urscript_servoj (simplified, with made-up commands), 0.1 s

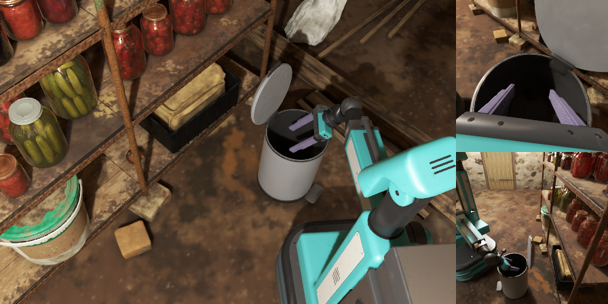R joints 3 81 23 40 -81 -91, 605 140 320, 7 64 -77, 99 -14 -2, 94. Torso joints 93. Camera -381 533 1760, 54 -8 -84, -8 -100 4
servoj([0.0556, 1.4102, 0.023, 0.7035, -1.4084, -1.5927])
rq_move(68)
set_torso([0.093])

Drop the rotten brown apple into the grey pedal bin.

servoj([0.0189, 1.4950, 0.026, 0.6863, -1.5257, -1.5024])
